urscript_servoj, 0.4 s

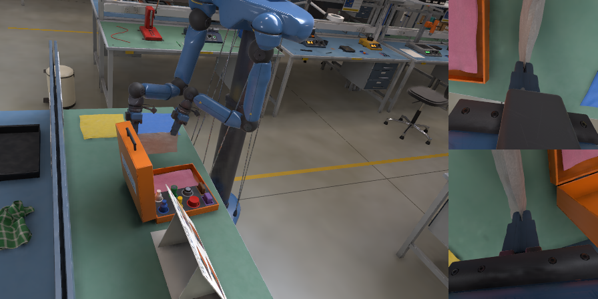R joints -12 10 99 10 -99 34, 510 -85 975, 12 19 -97, 32 92 23, 2. L joints -53 -10 120 -13 -96 30, 322 -19 974, 32 -4 -95, -33 -94 -7, 2. Torso joints 812. Base. Camera 1309 1183 1978, -63 -54 -56, -73 66 18
servoj([-0.2128, 0.1739, 1.7258, 0.1668, -1.7318, 0.5927]) # right
rq_move(248) # right
servoj([-0.9187, -0.1809, 2.0995, -0.2286, -1.6809, 0.5172]) # left
rq_move(248) # left
set_torso([0.812])
set_base([0.000, 0.000, 0.0000])

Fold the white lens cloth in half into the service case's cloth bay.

servoj([-0.3894, 0.1876, 1.7253, 0.1254, -1.7224, 0.7263]) # right
rq_move(255) # right
servoj([-0.8620, -0.3285, 2.2379, -0.2578, -1.6918, 0.4770]) # left
rq_move(252) # left
set_base([0.000, 0.000, -0.0001])
